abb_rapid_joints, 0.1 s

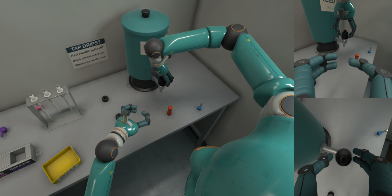R joints 99 65 -79 97 -96 99 52, 511 -290 165, 0 -34 -94, -100 -2 0, 49, tips 0 -34 146, 12 32 146, -12 32 147. L joints 46 32 -33 114 -110 43 -113, 460 -78 171, 26 -93 -27, -96 -27 -1, 24, tips 0 21 129, 12 -20 131, -12 -20 131. Torso joints 450. Base. Camera 174 204 756, 41 -47 -78, -74 -67 1
T_ROB_R: MoveAbsJ [98.8,64.8,-78.8,97.2,-95.7,99.2,52.3], vmax, fine, tool0;
T_ROB_R: g_MoveTo 48.8;
T_ROB_R: Set_thumb [0.0,-33.6,145.7];
T_ROB_R: Set_index [11.5,32.3,146.5];
T_ROB_R: Set_middle [-11.5,32.3,146.9];
T_ROB_L: MoveAbsJ [45.5,32.0,-33.0,113.6,-110.2,42.5,-112.6], vmax, fine, tool0;
T_ROB_L: g_MoveTo 23.9;
T_ROB_L: Set_thumb [0.0,20.9,129.0];
T_ROB_L: Set_index [11.5,-20.1,130.6];
T_ROB_L: Set_middle [-11.5,-20.1,130.7];
Set_torso [450.5];
Set_base [0.0,0.0,0.0];

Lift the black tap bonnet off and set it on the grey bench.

T_ROB_R: MoveAbsJ [100.2,61.9,-79.6,88.6,-89.8,102.8,71.1], vmax, fine, tool0;
T_ROB_R: g_MoveTo 41.0;
T_ROB_R: Set_thumb [0.0,-29.1,145.7];
T_ROB_R: Set_index [11.5,27.8,146.5];
T_ROB_R: Set_middle [-11.5,26.8,146.9];
T_ROB_L: MoveAbsJ [45.9,32.0,-32.7,114.1,-110.6,42.8,-112.1], vmax, fine, tool0;
T_ROB_L: g_MoveTo 24.3;
T_ROB_L: Set_thumb [0.0,21.1,129.2];
T_ROB_L: Set_index [11.5,-20.4,130.7];
T_ROB_L: Set_middle [-11.5,-20.4,130.8];
Set_torso [448.6];
